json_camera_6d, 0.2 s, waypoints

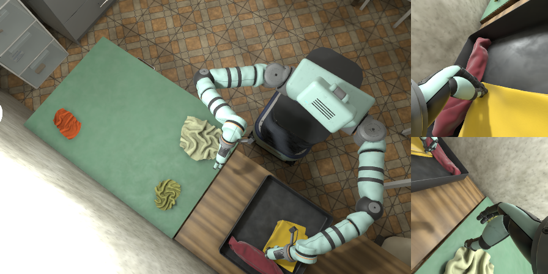R 70 95 1122, 1 25 97, -49 85 -21, 51, tips 13 7 105, 18 71 105, 3 71 105. L 275 481 1155, 1 24 97, 94 -34 8, 0, tips 11 -41 103, 18 -38 104, 3 -40 105. Base. Camera 1245, -1 -25 -97
{"right": {"position": [0.070, 0.095, 1.122], "rotation": [0.871, 0.475, -0.128, -0.492, 0.845, -0.209], "gripper": 0.051, "thumb": [0.013, 0.007, 0.105], "index": [0.018, 0.071, 0.105], "middle": [0.003, 0.071, 0.105]}, "left": {"position": [0.275, 0.481, 1.155], "rotation": [-0.345, -0.910, 0.230, 0.939, -0.336, 0.076], "gripper": 0.000, "thumb": [0.011, -0.041, 0.103], "index": [0.018, -0.038, 0.104], "middle": [0.003, -0.040, 0.105]}, "base": [0.000, 0.000, 0.000]}

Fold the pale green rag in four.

{"right": {"position": [0.070, 0.094, 1.122], "rotation": [0.875, 0.467, -0.124, -0.484, 0.849, -0.212], "gripper": 0.051, "thumb": [0.013, 0.007, 0.105], "index": [0.018, 0.071, 0.105], "middle": [0.003, 0.070, 0.106]}, "left": {"position": [0.294, 0.462, 1.119], "rotation": [-0.429, -0.876, 0.222, 0.903, -0.418, 0.096], "gripper": 0.000, "thumb": [0.018, -0.069, 0.085], "index": [0.015, -0.020, 0.092], "middle": [0.005, -0.028, 0.098]}, "base": [0.000, 0.000, 0.000]}
